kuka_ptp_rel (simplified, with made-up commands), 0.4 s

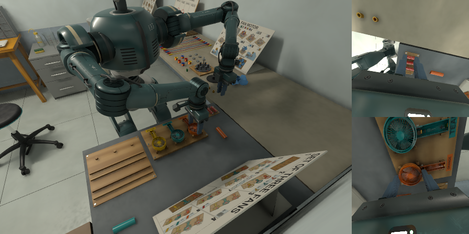R joints 88 6 -105 91 -92 74 10, 406 45 43, 0 1 -100, -97 25 0, 59. L joints 111 68 -124 124 -91 74 130, 361 284 92, 0 -1 -100, 97 -25 0, 19. Torso joints 382. Base. Camera 730 -356 592, -54 48 -69, 67 74 -2

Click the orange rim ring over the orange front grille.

R: PTP_REL {A1 0.06, A2 0.11, A3 0.01, A4 0.28, A5 -0.09, A6 -0.01, A7 0.17}
R: GRIP(74.0)
L: PTP_REL {A1 -0.01, A2 0.01, A3 -0.01, A4 0.07, A5 -0.05, A6 -0.01, A7 0.06}
L: GRIP(57.8)
